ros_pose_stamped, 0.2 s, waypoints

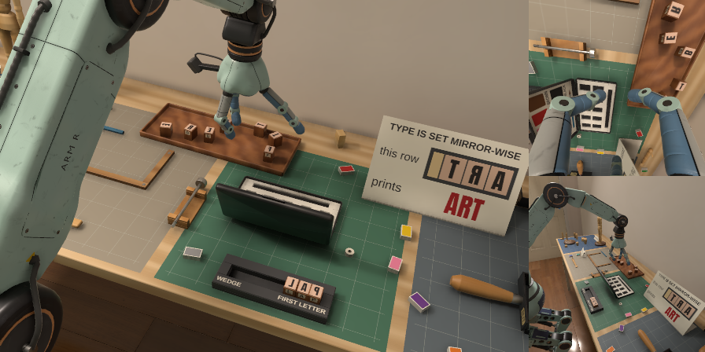R 534 28 131, -1 -1 -100, 98 -22 -1, 95, tips 0 -27 147, 23 13 147, -98 56 127. Base. Camera -178 -365 694, 69 32 -64, 48 -88 7
pose: {position: {x: 0.5341, y: 0.0280, z: 0.1305}, orientation: {x: -0.781, y: -0.624, z: 0.007, w: 0.002}}
gripper: {position: 0.0946}
thumb: {thumb_x: 0.0000, thumb_y: -0.0266, thumb_z: 0.1467}
index: {index_x: 0.0231, index_y: 0.0134, index_z: 0.1468}
middle: {middle_x: -0.0977, middle_y: 0.0560, middle_z: 0.1267}
base: {forward: 0.0000, left: 0.0000, turn_left: 0.000}

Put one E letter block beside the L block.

pose: {position: {x: 0.5752, y: 0.0721, z: 0.1055}, orientation: {x: -0.777, y: -0.630, z: 0.002, w: 0.001}}
gripper: {position: 0.0945}
thumb: {thumb_x: 0.0000, thumb_y: -0.0264, thumb_z: 0.1467}
index: {index_x: 0.0231, index_y: 0.0133, index_z: 0.1468}
middle: {middle_x: -0.0981, middle_y: 0.0562, middle_z: 0.1262}
